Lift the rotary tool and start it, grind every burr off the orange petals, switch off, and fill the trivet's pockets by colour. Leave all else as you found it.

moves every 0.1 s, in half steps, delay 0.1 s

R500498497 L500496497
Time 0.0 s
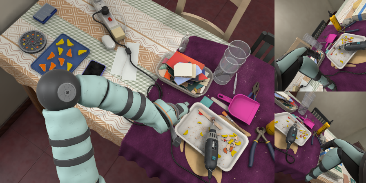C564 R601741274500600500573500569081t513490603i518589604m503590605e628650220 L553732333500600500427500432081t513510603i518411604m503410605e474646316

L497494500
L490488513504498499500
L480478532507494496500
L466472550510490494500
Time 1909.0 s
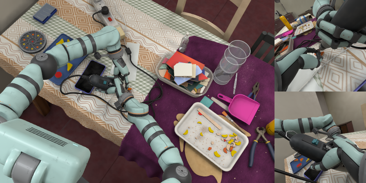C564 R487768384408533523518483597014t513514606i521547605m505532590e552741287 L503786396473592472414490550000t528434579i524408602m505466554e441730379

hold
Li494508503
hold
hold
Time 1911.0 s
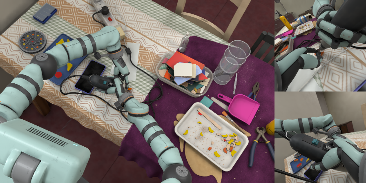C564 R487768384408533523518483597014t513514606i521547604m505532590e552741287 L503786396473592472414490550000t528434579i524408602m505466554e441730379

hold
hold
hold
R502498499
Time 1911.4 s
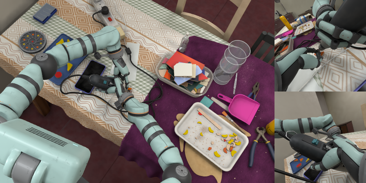C564 R487768384409533523518483597014t513514606i521547605m505532590e552741288 L503786396473592472414490550000t528434579i524408602m505466554e441730379

Li494509503
hold
hold
hold
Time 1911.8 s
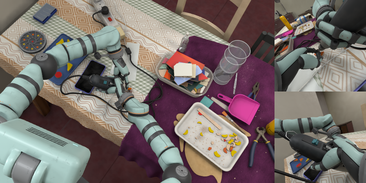C564 R487768384409533523518482597014t513514606i521547604m505532590e552741287 L503786396473592472414490550000t528434579i524407602m505466554e441730379

hold
hold
R500496500 Li494510503
hold
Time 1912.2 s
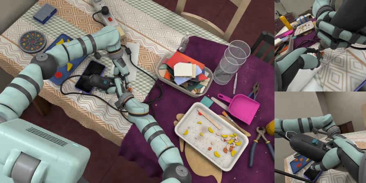C564 R487768384409533523518482597014t513514606i521547604m505532590e552741288 L503786396473592472414490550000t528434579i524407602m505466554e441730379

hold
hold
hold
hold
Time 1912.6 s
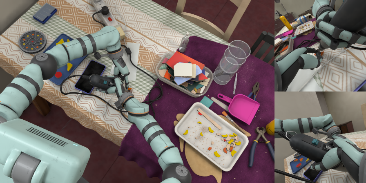C564 R487768384409533523518483597014t513514606i521547604m505532590e552741288 L503786396473592472414490550000t528434579i524407602m505466554e441730379

hold
hold
hold
hold
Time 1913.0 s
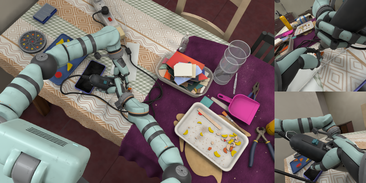C564 R487768384409533523518483597014t513514606i521547604m505532590e552741288 L503786396473592472414490550000t528434579i524407602m505466554e441730379

hold
R500498500
Li494511503
hold
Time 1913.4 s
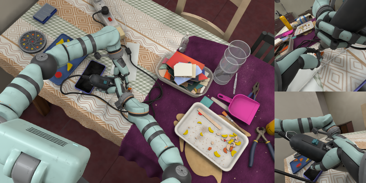C564 R487768384409533523518483597014t513514606i521547605m505532590e552741288 L503786396473592472414490550000t528434579i524407602m505466554e441730379

hold
hold
hold
hold
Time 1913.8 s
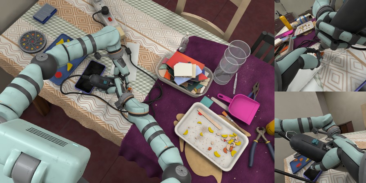C564 R487768384409533523518483597014t513514606i521547605m505532590e552741288 L504786396473592472414490550000t528434579i524408602m505466554e441730379

hold
hold
hold
hold
